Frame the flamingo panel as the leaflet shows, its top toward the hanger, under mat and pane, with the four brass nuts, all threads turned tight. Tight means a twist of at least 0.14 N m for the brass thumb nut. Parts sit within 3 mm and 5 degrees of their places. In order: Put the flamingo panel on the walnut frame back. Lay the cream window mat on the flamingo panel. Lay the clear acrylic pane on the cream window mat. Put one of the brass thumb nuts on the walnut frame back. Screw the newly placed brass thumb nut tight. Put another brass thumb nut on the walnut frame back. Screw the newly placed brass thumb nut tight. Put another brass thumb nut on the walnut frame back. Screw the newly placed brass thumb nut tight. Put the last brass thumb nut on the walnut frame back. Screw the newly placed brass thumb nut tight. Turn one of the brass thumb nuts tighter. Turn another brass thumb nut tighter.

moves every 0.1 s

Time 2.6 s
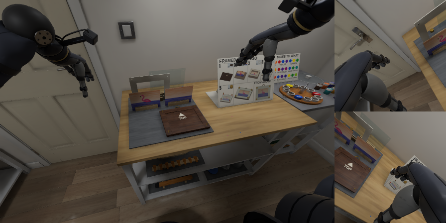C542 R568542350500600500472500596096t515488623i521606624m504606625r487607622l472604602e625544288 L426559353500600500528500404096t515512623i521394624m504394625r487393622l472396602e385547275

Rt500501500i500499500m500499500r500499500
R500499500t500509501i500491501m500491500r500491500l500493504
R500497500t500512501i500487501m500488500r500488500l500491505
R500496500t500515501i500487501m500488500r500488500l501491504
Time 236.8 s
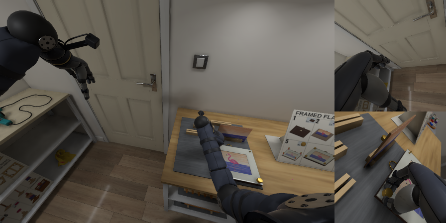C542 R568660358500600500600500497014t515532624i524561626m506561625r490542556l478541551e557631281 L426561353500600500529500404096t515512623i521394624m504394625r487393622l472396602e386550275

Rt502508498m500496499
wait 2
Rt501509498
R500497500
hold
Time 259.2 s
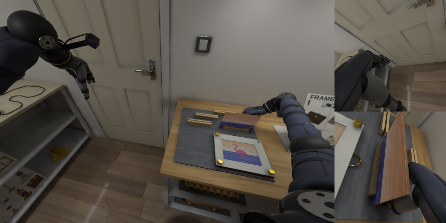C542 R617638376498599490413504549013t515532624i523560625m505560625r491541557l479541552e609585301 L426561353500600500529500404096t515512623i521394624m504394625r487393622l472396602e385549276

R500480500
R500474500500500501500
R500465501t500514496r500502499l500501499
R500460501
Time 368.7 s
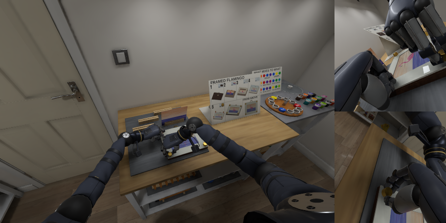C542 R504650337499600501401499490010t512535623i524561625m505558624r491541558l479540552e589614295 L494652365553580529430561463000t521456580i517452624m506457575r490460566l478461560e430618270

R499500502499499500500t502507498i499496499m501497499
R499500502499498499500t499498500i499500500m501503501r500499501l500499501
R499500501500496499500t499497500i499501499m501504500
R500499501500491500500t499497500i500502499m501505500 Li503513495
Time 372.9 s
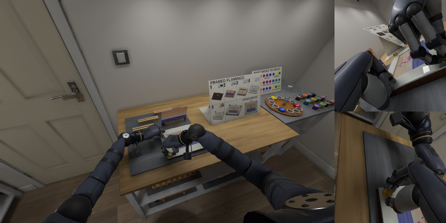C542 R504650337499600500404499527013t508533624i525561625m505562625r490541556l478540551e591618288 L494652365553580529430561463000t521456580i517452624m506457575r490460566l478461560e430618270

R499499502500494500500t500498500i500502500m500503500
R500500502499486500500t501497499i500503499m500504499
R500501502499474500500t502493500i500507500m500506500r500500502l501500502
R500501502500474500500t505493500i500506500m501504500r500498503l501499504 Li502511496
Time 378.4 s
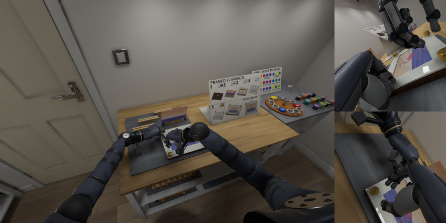C542 R509640342500600500422499563031t515524624i523570625m506570625r490540566l479539559e592618287 L494652365554579529430561463000t521456580i517451625m506457575r490460566l478461560e431618270

R539477537500502500500 Li503515494
R541478538500502500500 Li504515493
R542479539499502500500
R542481540499502500500
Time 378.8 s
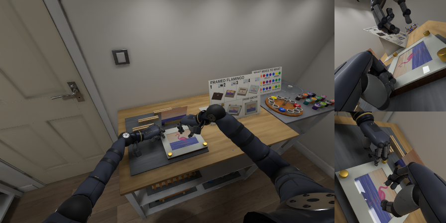C542 R527629357499600500424499565030t515524624i523570625m506569625r490540566l479539559e600609292 L494652365554579529430561463000t521456580i517452625m506457575r490460566l478461560e430618270

R539487538500502500500 Li504516493
R535494534500502500500 Li503515494
R526501525500502499500 Li504515494
R516505516
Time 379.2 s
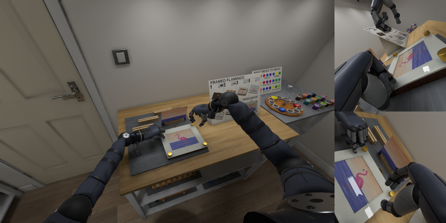C542 R542625370499600500426499567030t515524624i523570625m506569625r490540566l479539559e604603295 L494652365553579529430561463000t521456580i517453624m506457575r490460566l478461560e430618270

R507505509 Li503513494
hold
hold
hold
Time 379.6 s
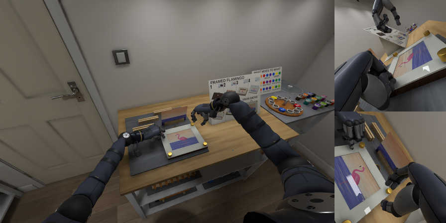C542 R544626372500600500426500567030t515524624i523570625m506569625r490540566l479539559e604602295 L494652365553579529430561463000t521456580i517452625m506457575r490460566l478461560e430618270

L498511499i504515494
L498503499
L498491500
L498482499
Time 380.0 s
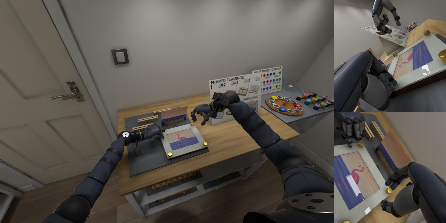C542 R544627371500600500426500567030t515524624i523570625m506569625r490540566l479539559e604602293 L493650363552581528429559462000t521457580i518459622m506457575r490460566l478461560e428618268

L499484499i501504498
R500499499 L500493499i499495502
Li498493503
Li499495502
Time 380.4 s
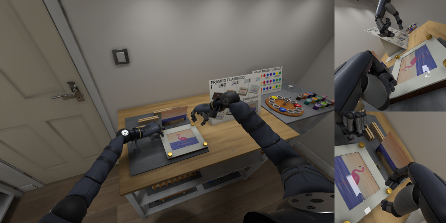C542 R544626371500600500426500567030t515524624i523570625m506569625r490540566l479539559e604602294 L493646364552581528429559462000t521456580i518456623m506457575r490460566l478461560e427618269

Li499496501
hold
L501498496500499500500i500498501
L502495489500496500500
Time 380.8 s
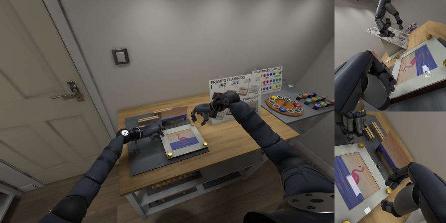C542 R544626371500600500426500567030t515524624i523570625m506569625r490540566l479539559e604602294 L494646363552581528429559461000t521456580i518455624m506457575r490460566l478461560e427618268

L505492479500491500500
L510489469500487500500i499498501
L518493466500485500500
L526502471500483499500i500499500
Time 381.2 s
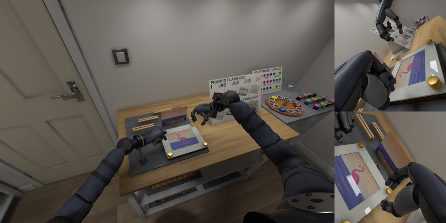C542 R544626371500600500426500567030t515524624i523570625m506569625r490540566l479539559e604602294 L498642352545581537436558449000t521456580i517452624m506457575r490460566l478461560e421625255

L526511480500485499500
L517515489500490500500
L508516495500495500500
L502515499
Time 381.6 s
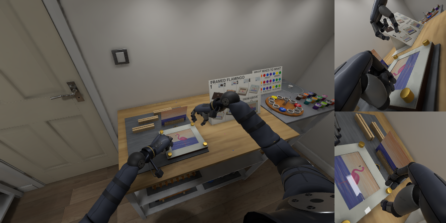C542 R544626371500600500426500567030t515524624i523570625m506569625r490540566l479539559e604602294 L505648346540581543446559440000t521456580i517452624m506457575r490460566l478461560e431632244

L499511500
hold
L500501500
hold
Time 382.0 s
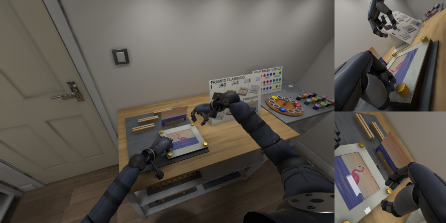C542 R544626371500600500426500567030t515524624i523570625m506569625r490540566l479539559e604602294 L505650346540581543446559440000t521456580i517452624m506457575r490460566l478461560e431632244

hold
L500502500
L500504500
L500506500
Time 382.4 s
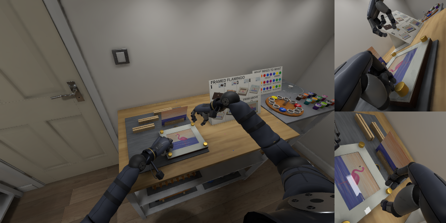C542 R544626371500600500426500567030t515524624i523570625m506569625r490540566l479539559e604602294 L505651346540581543446559440000t521456580i517452624m506457575r490460566l478461560e431632244

L500507500i499497501
L500509499
L500511499
L500512500
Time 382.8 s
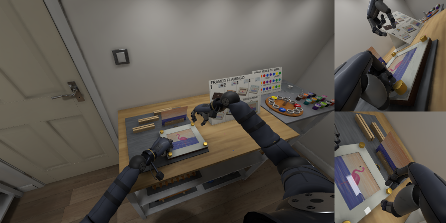C542 R544626372500600500426500567030t515524624i523570625m506569625r490540566l479539559e604602294 L505652347541580544447560441000t521456580i517449625m506457575r490460566l478461560e431632245

L500513501
hold
hold
R493499503500495500500t500497500i500503500m500503500 L501514502i500502500
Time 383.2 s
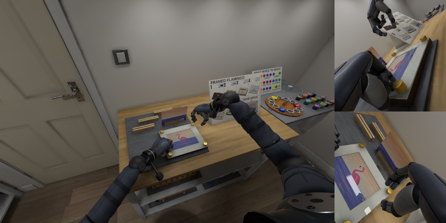C542 R544626372500600500426500567030t515524624i523570625m506569625r490540566l479539559e604603295 L505652347541580545447561441000t521456580i517448625m506457575r490460566l478461560e430632245

R484497503500488500500
R471500504499479500500 L501515501i501504499
R461505505499472500500 Li501507497
R455510506500468500500 L501515501498500502500i501507497
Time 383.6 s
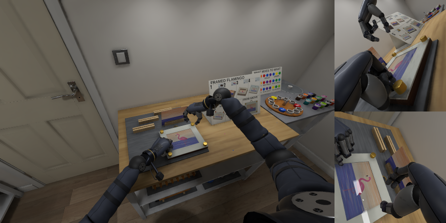C542 R532626372500600500410500543036t515521624i523573625m506572625r490540566l479539559e596603303 L505652347541579545447561441000t521456580i517449625m506457575r490460566l478461560e430632246

R454514506500466500500
R453517505500465500500
R453518505500466501500 L500516500i501508497
R453519505500466501500
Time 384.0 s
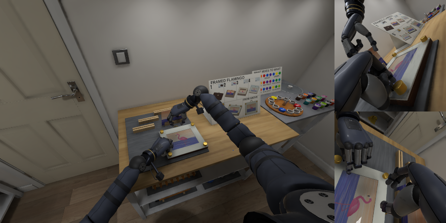C542 R512632374500600500400500493036t515521624i523573625m506572625r490540566l479539559e576601315 L505652347541579545447561441000t521456580i517450625m506457575r490460566l478461560e430632245

R454519505500466500500 Li501509497
R458519505500469500500
R465519505500475500500 Li502510496
R480519504500485500500 L500516501i502510496
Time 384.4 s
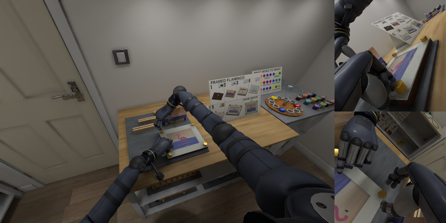C542 R494640375500600499414499450036t515521624i523573625m506572625r490540566l479539559e552593324 L506652347541579545447561441000t521456580i517450625m506457575r490460566l478461560e431632245

R494518502 Li502511496
R502517502 L500517500i502514494
R503516502 Li502512495
R500514502 Li502512494
